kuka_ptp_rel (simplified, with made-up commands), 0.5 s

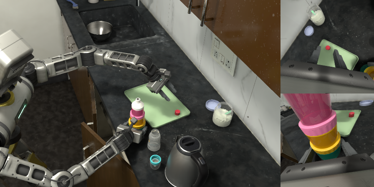R joints 55 -5 -60 58 -96 36 -45, 538 219 24, 23 89 -39, 97 -25 0, 78. L joints 87 43 -76 66 -113 65 -18, 681 331 143, 62 2 -78, -51 -74 -43, 41. Torso joints 349. Base. Camera 638 -936 1207, -6 76 -65, 99 11 4

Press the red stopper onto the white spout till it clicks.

R: PTP_REL {A1 -0.01, A2 0.02, A3 -0.01, A4 0.05, A5 -0.03, A6 -0.01, A7 0.03}
R: GRIP(69.0)
L: PTP_REL {A1 -12.87, A2 -1.26, A3 4.31, A4 -5.31, A5 -8.97, A6 -16.89, A7 38.61}
